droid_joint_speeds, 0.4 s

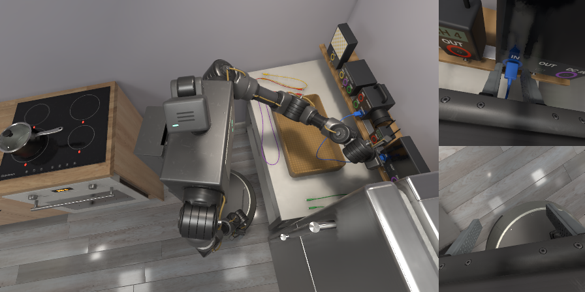R joints -8 11 -49 57 7 -73 -44, 121 -251 496, -27 -40 -88, -96 11 24, 110. L joints 54 6 -48 76 -19 -85 77, 742 90 1023, 72 19 -67, 26 -97 1, 32. Torso joints 812. Base. Camera 198 -327 1968, -13 41 -90, 99 11 -9

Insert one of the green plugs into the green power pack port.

[0.00, 0.00, 0.00, 0.00, 0.00, 0.00, 0.00, 0.00, -0.17, -0.04, 0.15, 0.55, -0.05, -0.49, -0.06, 0.71, 0.000, 0.000, 0.000, 0.000]
